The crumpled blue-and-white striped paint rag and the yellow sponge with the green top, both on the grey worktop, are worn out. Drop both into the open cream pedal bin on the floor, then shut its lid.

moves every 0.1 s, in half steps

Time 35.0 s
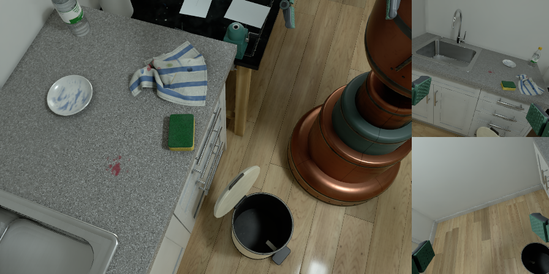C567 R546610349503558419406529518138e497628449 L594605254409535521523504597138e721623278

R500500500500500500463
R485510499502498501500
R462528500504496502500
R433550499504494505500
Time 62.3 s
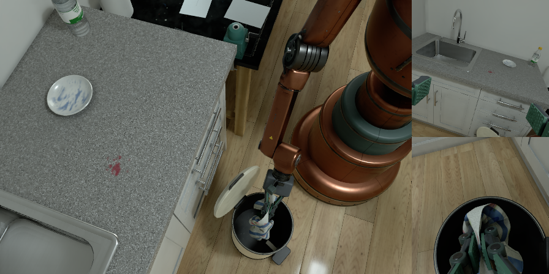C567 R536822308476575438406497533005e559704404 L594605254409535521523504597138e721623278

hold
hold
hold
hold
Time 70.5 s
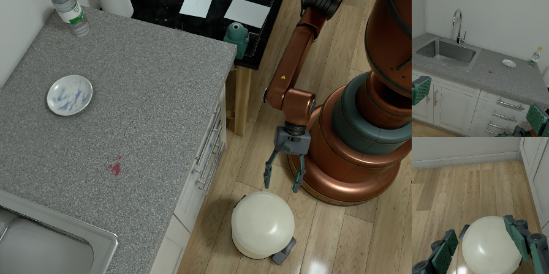C567 R543761323485573433401493515080e576701451 L594605254409535521523504597138e721623278

R500500500498500499540
R500500500498500499540
R500500500500500500540
R500500500500500500536
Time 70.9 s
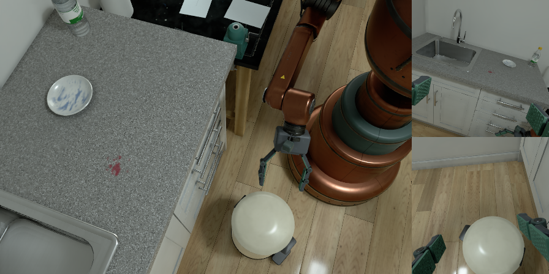C567 R543761323485572433401494515116e576701451 L594605254409535521523504597138e721623278

hold
hold
hold
hold
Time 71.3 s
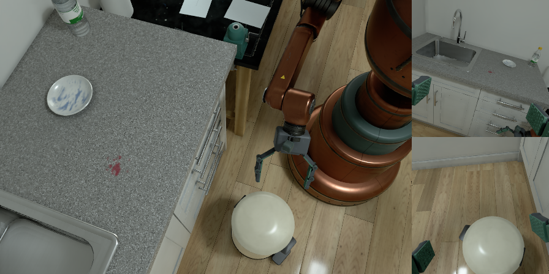C567 R543761322485572433401494515138e576701451 L594605254409535521523504597138e721623278

hold
hold
hold
hold
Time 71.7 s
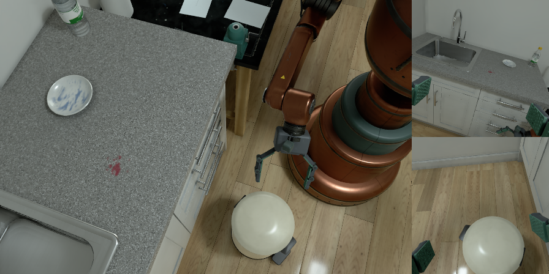C567 R543761322485572433401494515138e576701451 L594605254409535521523504597138e721623278

hold
hold
hold
hold
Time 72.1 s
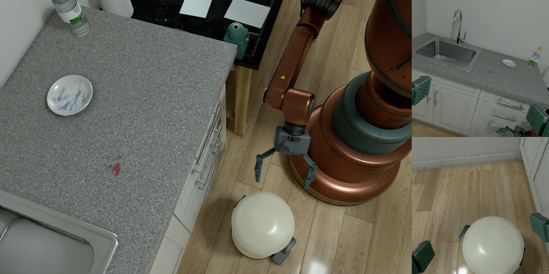C567 R543761322485572433401494515138e576701451 L594605254409535521523504597138e721623278

done
